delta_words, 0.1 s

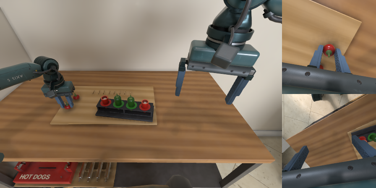R 154 207 244, 0 100 0, -97 0 25, 110. L -355 440 439, 0 100 0, -99 0 -11, 30. Base. Camera 481, 0 65 76, 100 0 0

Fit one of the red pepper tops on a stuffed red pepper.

R right 0 L right 42 up 26 away 1 close 2 B500500500
